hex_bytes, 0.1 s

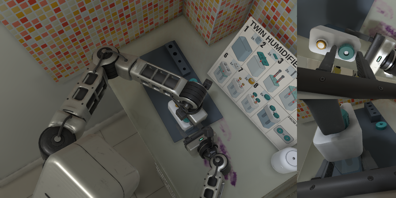R 84 1047 282, -48 38 79, 85 0 52, 51. L 85 957 281, 0 100 0, 59 0 -81, 44. Base. Camera 1108, -5 94 34, 100 5 0

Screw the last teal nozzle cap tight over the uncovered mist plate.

8008008008008008009F980080180080D7FE5659A0800800800
